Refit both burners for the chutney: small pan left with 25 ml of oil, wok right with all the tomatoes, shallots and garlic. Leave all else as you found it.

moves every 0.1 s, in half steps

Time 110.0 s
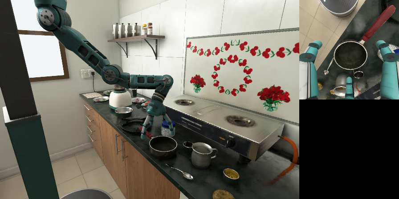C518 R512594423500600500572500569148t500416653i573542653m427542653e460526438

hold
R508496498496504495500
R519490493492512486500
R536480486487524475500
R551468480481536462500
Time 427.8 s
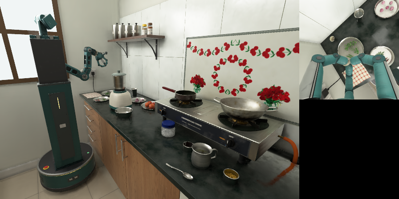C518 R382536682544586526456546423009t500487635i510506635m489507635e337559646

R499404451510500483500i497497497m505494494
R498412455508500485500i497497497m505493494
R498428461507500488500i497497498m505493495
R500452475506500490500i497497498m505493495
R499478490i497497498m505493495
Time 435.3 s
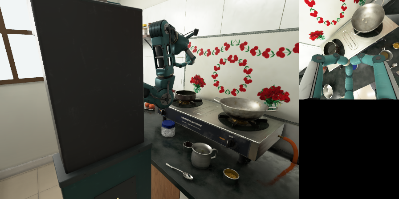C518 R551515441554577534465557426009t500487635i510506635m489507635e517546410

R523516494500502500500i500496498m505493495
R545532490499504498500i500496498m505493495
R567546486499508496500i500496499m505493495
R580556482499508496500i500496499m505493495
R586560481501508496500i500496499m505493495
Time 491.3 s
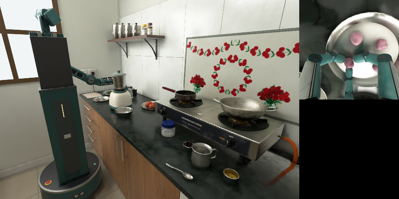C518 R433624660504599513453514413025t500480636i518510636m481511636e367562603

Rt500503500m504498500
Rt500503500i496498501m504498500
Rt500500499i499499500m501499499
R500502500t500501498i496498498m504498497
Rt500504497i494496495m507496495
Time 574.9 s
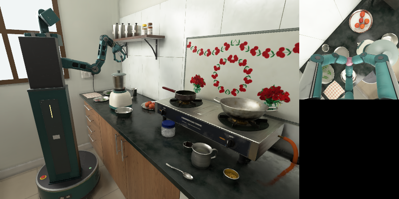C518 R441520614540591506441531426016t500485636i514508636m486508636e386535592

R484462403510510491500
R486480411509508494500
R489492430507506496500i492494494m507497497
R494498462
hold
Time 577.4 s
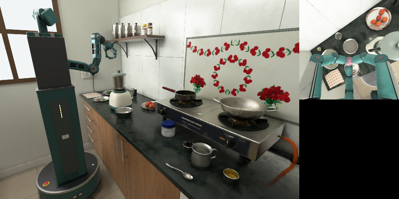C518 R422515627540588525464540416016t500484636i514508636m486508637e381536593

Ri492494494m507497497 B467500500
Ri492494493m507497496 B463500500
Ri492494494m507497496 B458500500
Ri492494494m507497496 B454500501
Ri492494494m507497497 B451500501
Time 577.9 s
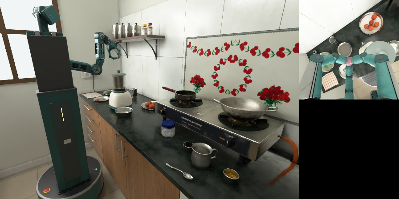C518 R434515610540588525464540416016t500484636i514508636m486508637e394536576

Ri492494494m507497497 B447500501
Ri492493493m507497496 B443500500
Ri492493494m507497496 B440500500
Ri492493494m507497496 B438500500
Ri492493494m506497497 B435500501
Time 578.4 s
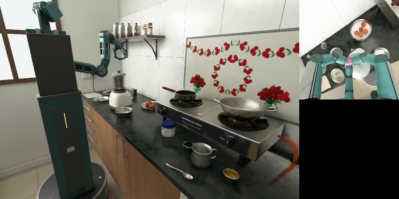C518 R453515586540588525464540416016t500484636i514508636m486508637e412536551

Ri492493493m506497496 B432500501
Ri492493493 B430500501
Ri492493493 B429500500
Ri492493494m506497497 B427500500
Ri492493494m506497497 B425500500
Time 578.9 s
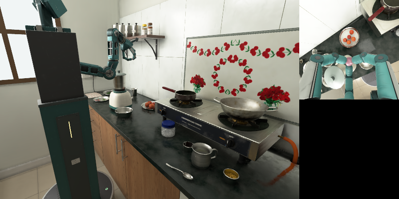C518 R475515555540588525464540416016t500484636i514508636m486508636e434536521

Ri492493494m506497497 B424500501
Ri492493494m506497497 B424500501
Ri492493494m506497497 B424500501
Ri492493494m506497497 B424500500
Ri492493494m506497497 B425500500
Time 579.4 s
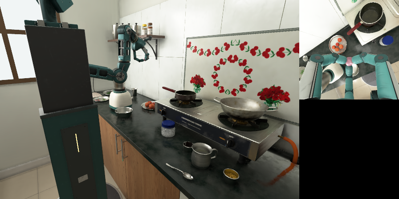C518 R499515523540588525465540416016t500484636i514508636m486508637e459536488

Ri492493494m506497497 B425500500
Ri492493494m506497497 B426500501
Ri492493494m506497497 B427500501
Ri492493493 B429500501
Ri492493493 B431500500
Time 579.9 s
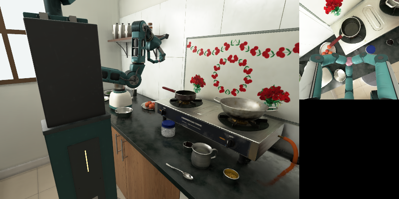C518 R523515491540588525465540416016t500484636i514508636m486508637e482536457

Ri492493493 B433500500
Ri492493494m506497497 B435500501
Ri492493494m506497497 B439500501
Ri492493494m506497497 B442500500
Ri492493494m506497497 B445500500
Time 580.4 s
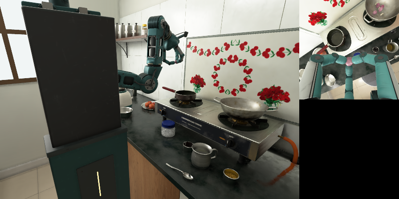C518 R543515464540588526465540416016t500484636i514508636m486508637e502536430

Ri492493493 B448500500
Ri492493493 B452500501
Ri492493494m506497497 B456500501
Ri492493494m506497497 B460500500
Ri492493494m506497497 B464500500
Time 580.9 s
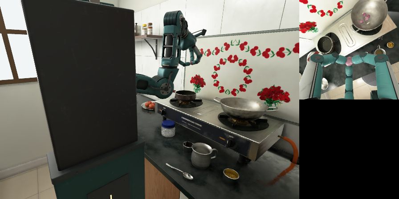C518 R558515444540588526465540415016t500484636i514508636m486508637e518536409

Ri492493494m506497497 B469500500
Ri492493493 B474500500
Ri492493493 B478500500
Ri492493494m506497497 B482500500
Ri492493494m506497497 B488500500
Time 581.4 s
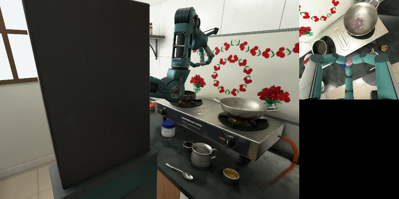C518 R566515433540588526465540415016t500484636i514508636m486508637e526536398

Ri492493494m506497497 B493500500
Ri492493494m506497497
Ri492493494m506497497
Ri492493493
Ri492493493
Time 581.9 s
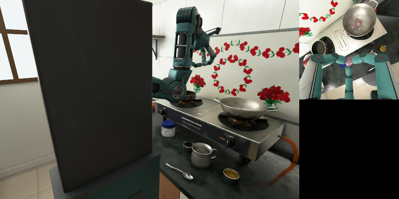C518 R567515432540588525465540415016t500484636i514508636m486508637e527536397

Ri492493494m506497497
Ri492493494m506497497
Ri492493494m506497497
Ri492493494m506497497
Ri492493494m506497497
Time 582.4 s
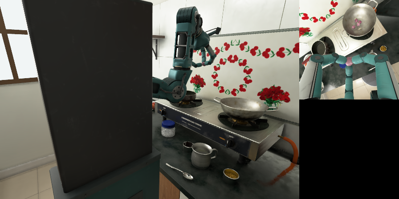C518 R567515432540588525465540415016t500484636i514508636m486508637e527536397

Ri492493494m506497497
R504504499i492493493
R518518497502506499500i492493493m506497497
R536536496506512498500i492493494m506497497
R555554496509516495500i492493494m506497497
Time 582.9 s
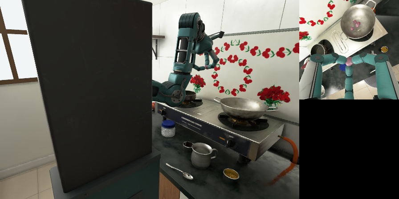C518 R573520431542587526461543419016t500484636i514508636m486508637e526539396

R569566496509520495500i492493494m506497497
R575570494509522495500i492493493m506497497
R575572492511524495500i492492493m506497497
R573572493513524494500i492492493m506497497
R573570495511522495500i492493494m506497497
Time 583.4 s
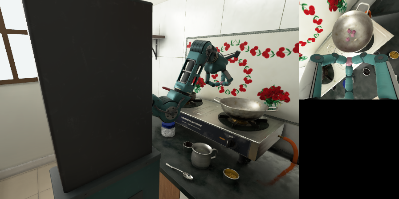C518 R593539430550583524447552433016t500484636i514508636m486508637e521554391

R567564494509520494500i492493494m506497497
R557556495509518494500i492492493
R543542497507514496500i492492493
R531530498505510496500i492493494m506497497
R520518499503506497500i492493494m506497497
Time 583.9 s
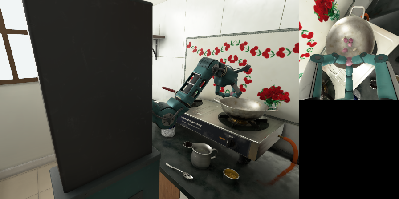C518 R605551429555580523440557443016t500484636i514508636m486508637e518560389

R510510499502504499500i492493494m506497497
R504504499i492492493
Ri492492493
Ri492493494m506497497
Ri493493494m506497497
R504500501i493493494m506497497
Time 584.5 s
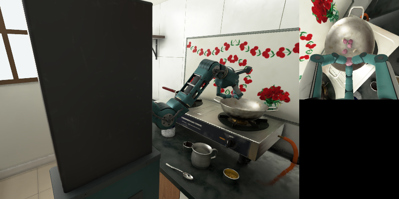C518 R607552429556580522440557445016t500484636i514508636m486508637e518560389

R524508504500502500500i492492493
R546520508502502501500i492492493
R563538512503502503500i492492493
R566554513i493493494m506497497
R551564511500502500500i493492494m506497497
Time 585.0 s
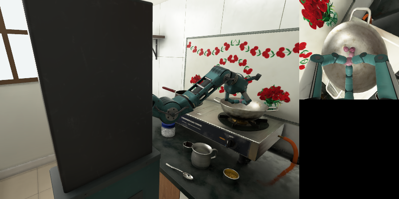C518 R620561431554581522438556446016t500484636i514508636m486508637e521554390

R530564511i492492493
R517552508i492492493
R510540506i493492493
R507526502i493492494
R504516501i493492494
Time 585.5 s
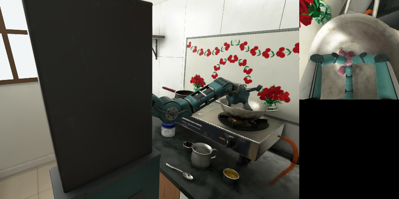C518 R624573433554581522438557446016t500484636i514508636m486508637e522554390

Ri493492494
Ri493492494
R498500501i493492494
Ri493492494
Rt500504498i495494496m504498498
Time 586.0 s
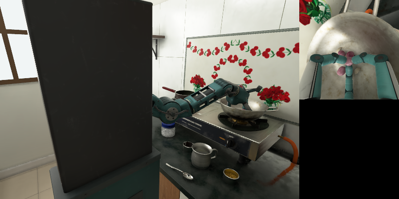C518 R624573433555581522438557446016t500484636i514508636m486508637e521554390

R500498500t500501499i498498499m501499499
Rt500499500i501500500m499500500
Rt500498500i501501500m499501500
Rt500498500i502501500m498501500
Rt500495500i504502500m496502500
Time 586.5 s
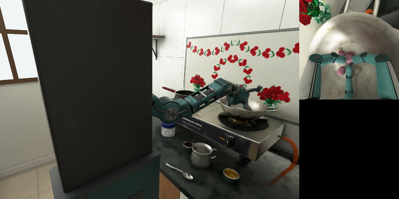C518 R624573433555581522438557446019t500482636i516509636m484509637e521554390

Rt500496500m496502500
hold
hold
hold
hold
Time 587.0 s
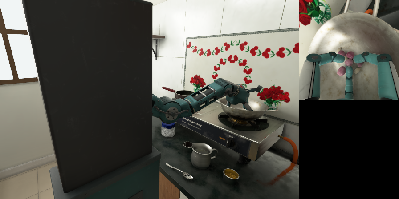C518 R624573433555581522438557446026t500479636i518511636m481511637e521554390

R498498501
R498490499
R491470496
R486450493
R481434491
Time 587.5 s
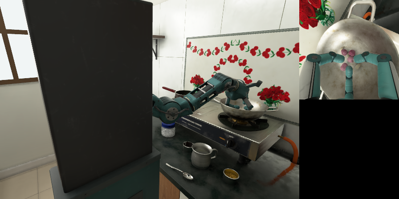C518 R622565432555581522438557446027t500479636i518511636m481511637e521554390

R479428491
R486438493
R493456498501500502500
R498472501
R500482500
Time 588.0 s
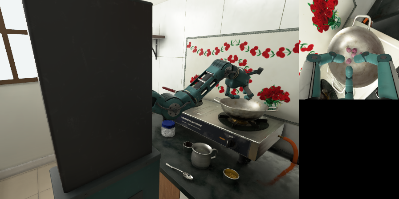C518 R619553431554581522437557447027t500479636i518511636m481511637e523550390

R500492500
hold
hold
Rt500499501i501500501
Rt500491508i508504508m493504507
Rt500472516i525514517m475514516
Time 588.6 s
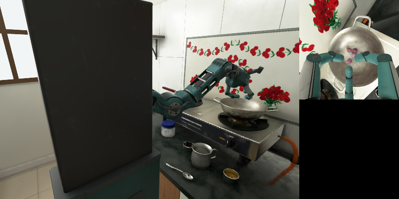C518 R619552431554581522437557447035t500474641i522513641m478513641e524550390

Rt500455516i542524516m458524516
Rt500450508i542524509m458524509
Rt500468501i533519500m467519500
Rt500480498
hold
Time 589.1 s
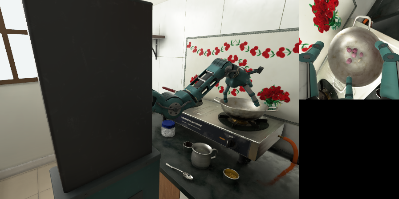C518 R619552431554581522437557447148t500418653i572541653m428541653e524550390

hold
hold
hold
R480490501498500499500t500507500i497498500m503498500
R455480504495498497500t500512500i492495500m508495500
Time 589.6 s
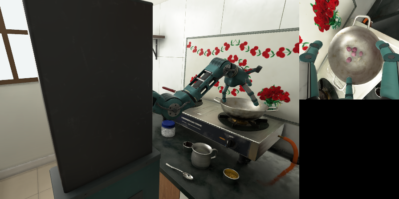C518 R617551431555581522438557446147t500419653i571541653m429541653e523551391

R434470508495496495500t500511499i489494500m511494500
R420462509493494496500t500509499i490494500m510494500
R412458511493494496500t500506500i490494500m510494500
R410458512491494496500t500505500i490494500m510494500
R410458512491494496500t500505500i490494500m510494500
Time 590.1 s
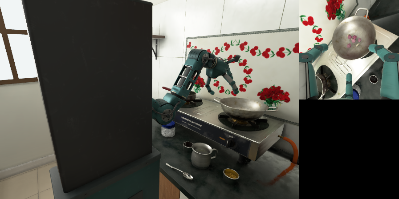C518 R595540434558579519444556439113t500432653i555532653m445532653e517558395

R409458510491496496500t500506500i490494500m510494500
R409458510491496496500t500507500i490494500m510494500
R410458512491494496500t500508500i490494500m510494500
R410458512491494496500t500509500i490494500m510494500
R409456510491494496500t500509500i490494500m510494500
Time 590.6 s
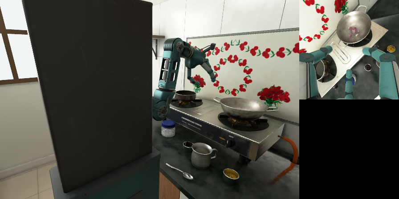C518 R571529436561577516450554432083t500444653i540523653m460523653e512558404

R409456510491494496500t500509500i490494500m510494500
R414458511491494496500t500509500i489494500m511494500
R426466510493496496500t500512500i491495500m509495500
R444474507493496498500t500512500i495497500m505497500
R468484505t500512500i497498500m503498500
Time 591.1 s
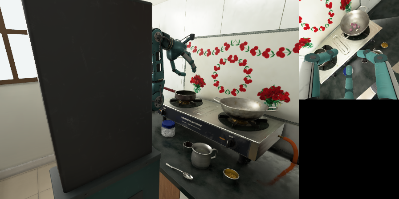C518 R552520439564576514455551427053t500460653i528516653m472516653e507552416

Rt500502500
Rt500503499i493496498m507496498
Rt500503500i499500500m501500500
Rt500505500
Rt500504501 B503500500
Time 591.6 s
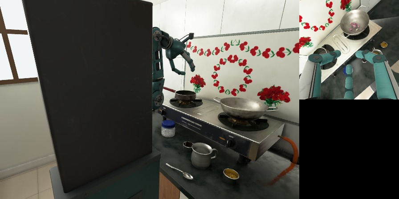C518 R551520439563576514455551427045t500467652i525515652m474515652e507551417

Rt500501499i498499499m502499499 B507500500
Rt500502500i501501500m499501500 B512500500
B517500499
B522500499
B527500499
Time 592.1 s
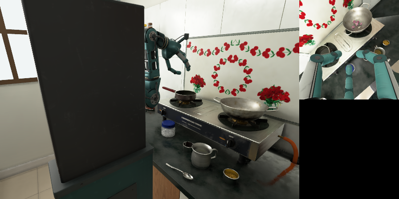C518 R547520445563576514455551427045t500469652i526515652m473515652e503551423

B532500499
B537500498
B541500498
B546500498
B550500498
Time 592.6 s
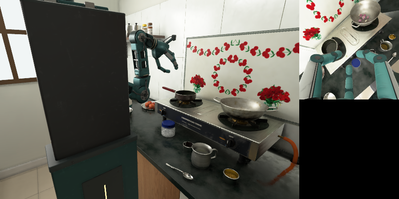C518 R534520462563576514454551427045t500469653i527515652m473515652e491551439

B553500498
B556500498
B560500498
B563500498
B566500498
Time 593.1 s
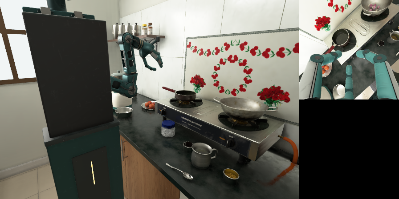C518 R516520487563576513454551427045t500469653i527515652m473515652e473551464

B568500497
B570500497
B572500497
B573500498
B574500497
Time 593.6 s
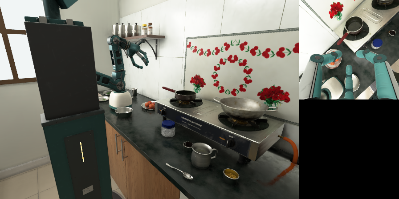C518 R494520518563576512453551428045t500469653i527515652m473515652e451551494

B576500497
B576500497
B576500497
B575500497
B575500497
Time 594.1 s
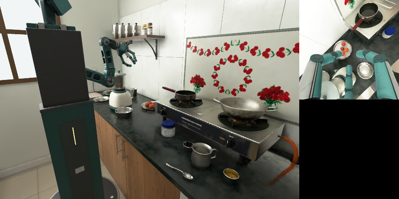C518 R471520550564576512453551428045t500469653i527515652m473515652e428551527

B574500497
B572500497
B571500498
B569500498
B566500497
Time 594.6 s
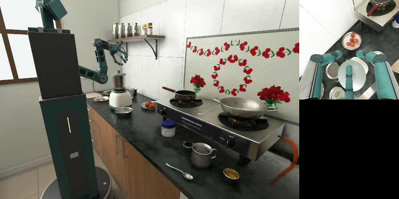C518 R450520581564576511452551428045t500469653i527515652m473515652e406551559

B564499497
B561500498
B558500500
B555500499
B550500498
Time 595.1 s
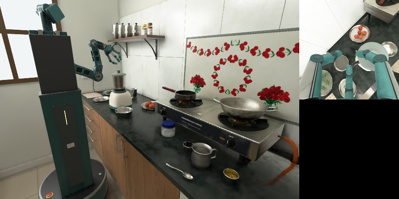C518 R433520606564576511451551429045t500469653i527515652m473515652e389551585

B546500498
B542500498
B538500498
B534500499
B529500499
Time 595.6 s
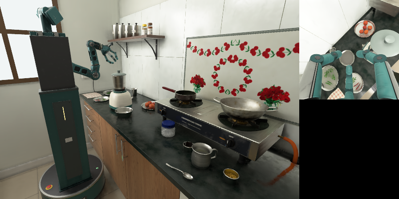C518 R421520623564576510451551429045t500469653i527515652m473515652e377551603

B524500499
B519500500
B514500500
B509500500
hold
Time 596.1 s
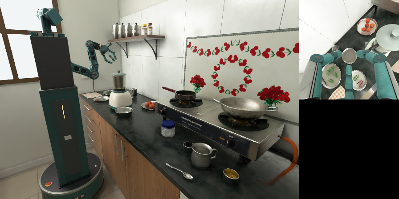C518 R417520630564576510451551429045t500469653i527515652m473515652e372551611

hold
hold
R502522508494496502500 B500500500
R499548521486492504500
R498574532481486505500
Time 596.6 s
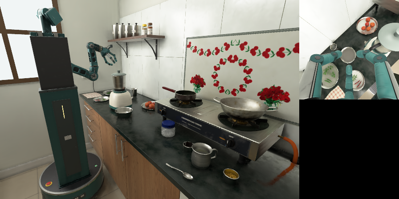C518 R417527632562578508453545424045t500469653i527515652m473515652e370554610

R500588537476482504500
R502596539474482505500
R502598537475482507500
R500598539475482507500
R500598539477482506500
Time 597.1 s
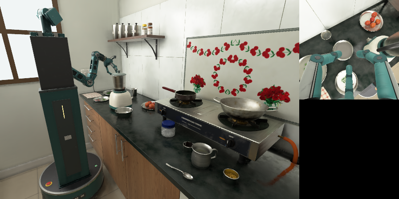C518 R418553642557582498465522409045t500469653i527515652m473515652e360568607

R500598539477480506500
R502598539475480507500
R502596539474482505500
R500596539474482505500
R500598539475480507500
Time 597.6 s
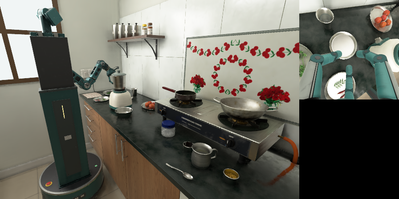C518 R418579652553584487481498402045t500469653i527515652m473515652e352575606

R500596537477480506500
R501588535479482506500
R500578531481486505500
R500560525485488504500
R500542516490492503500
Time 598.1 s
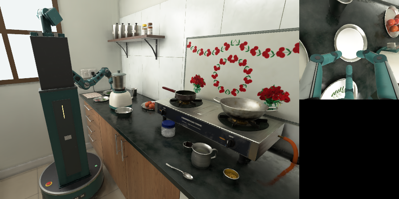C518 R418600660551583479495478403045t500469653i527515652m473515652e350575608

R501526510494494502500
R500516506
R499506504500498500500
hold
hold
hold
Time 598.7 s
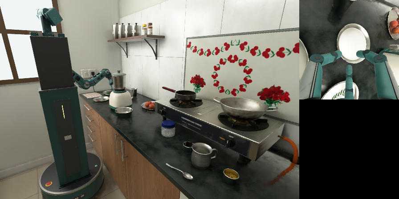C518 R418603662551583478497477403045t500469653i527515652m473515652e350574608

R498516501498500501500
R496534501
R495548504498500501500
R497552503498502501500
R499544502
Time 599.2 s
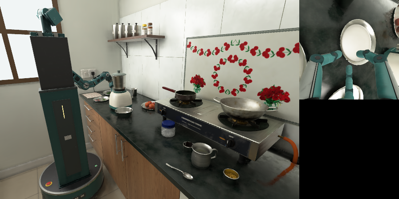C518 R417612662551583476496475403045t500469653i527515652m473515652e348575608

R502532499500500500500
R507518496
R514506490
R518500489
R518500489
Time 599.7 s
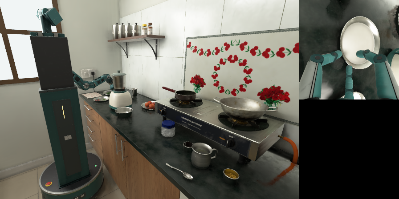C518 R420617661550583476496475403045t500469653i527515652m473515652e349576607

R524500487
R529498484
R534498480
R539500477
R545500473
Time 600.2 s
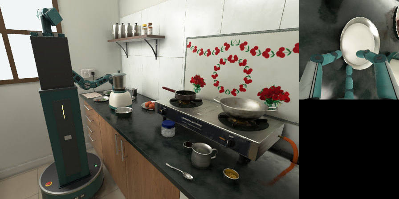C518 R428617656551583476496475403045t500469653i527515652m473516652e353574605

R548500472
R552498471
R550500470
R550500470
R550500472
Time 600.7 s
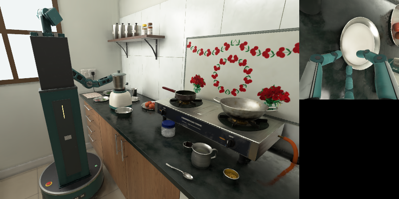C518 R442617648550583476496475403045t500469653i527515652m473516652e361570603

R548498472
R541498476
R534500478
R527500484
R523498485
